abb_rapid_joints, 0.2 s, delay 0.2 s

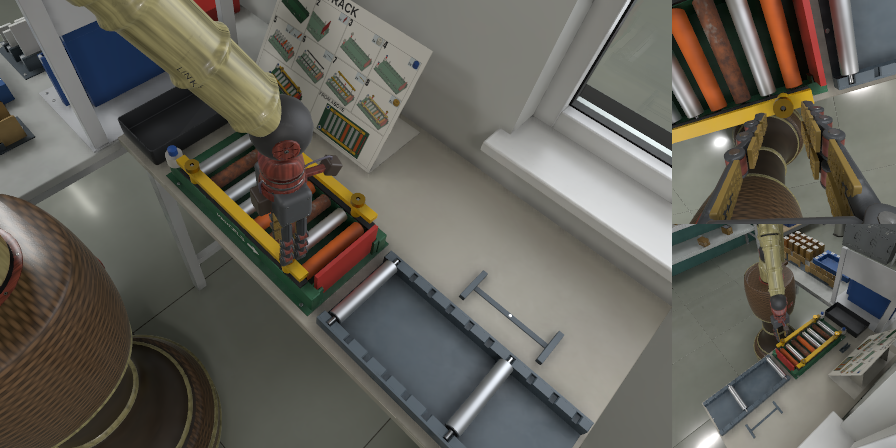R joints 42 9 36 101 0 34 163, 395 -327 957, -1 1 -100, -42 -91 0, 42. Torso joints 276. Camera 58 -618 1694, 48 27 -84, 57 -82 6
MoveAbsJ [42.0,9.2,36.0,100.9,-0.1,34.3,162.7], vmax, fine, tool0;
g_MoveTo 41.7;
Set_torso [276.5];

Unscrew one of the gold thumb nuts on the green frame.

MoveAbsJ [42.0,8.7,35.9,100.9,-0.1,35.0,162.7], vmax, fine, tool0;
Set_torso [262.8];
